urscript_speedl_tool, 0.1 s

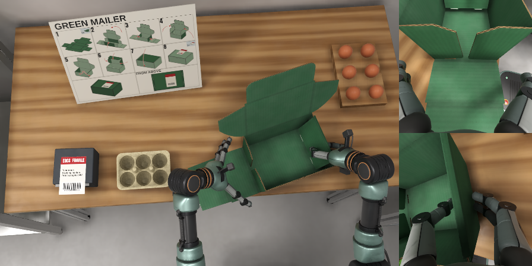R 379 1275 331, -33 83 44, 94 29 17, 31, tips 0 -27 146, 12 20 146, -12 22 147. L 126 1287 263, 71 66 26, 32 3 -95, 126, tips 0 102 126, 12 -102 129, -12 -103 129. Base. Camera 1322, 0 96 29, 100 0 0

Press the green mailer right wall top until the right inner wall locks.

speedl(in_tool([0.000, -0.003, 0.001, 0.00, 0.00, 0.00]), a=5) # right
rq_move(197) # right
set_thumb([0.000, 0.000, 0.000]) # right
set_index([0.000, 0.000, 0.000]) # right
set_middle([0.000, 0.000, 0.000]) # right
speedl(in_tool([0.068, -0.016, 0.126, 0.00, 0.00, 0.00]), a=5) # left
rq_move(0) # left
set_thumb([0.000, 0.000, 0.000]) # left
set_index([0.000, 0.000, 0.000]) # left
set_middle([0.000, 0.000, 0.000]) # left
set_base([0.000, 0.000, 0.00])
